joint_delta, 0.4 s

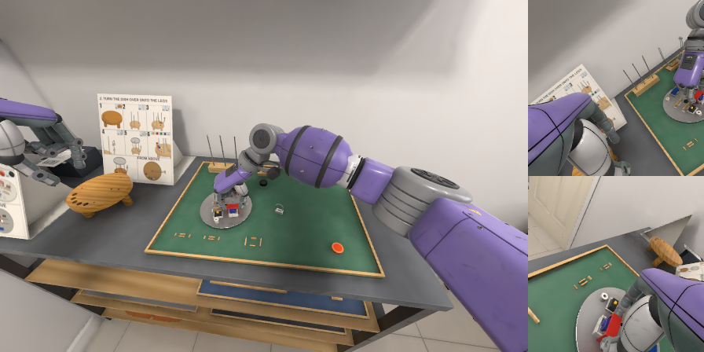R joints 104 13 -76 73 97 -68 -45, 523 90 42, 0 0 -100, -15 99 0, 16, tips 16 25 124, 15 67 125, 6 45 62, -10 43 56. L joints 130 89 -69 124 91 -83 28, 421 332 250, 1 0 -100, -99 15 -1, 16, tips 15 -25 124, 15 -69 126, 7 -44 74, -10 -40 66. Torso joints 386. Base. Head 0 39. Camera 186 0 426, 78 0 -63, 0 -100 0

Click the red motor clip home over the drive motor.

R499516492543463533589485t502531489i505471489m500499501r500500500 Lt500500500i500500500m500500500r500500500 B500500500 E500500
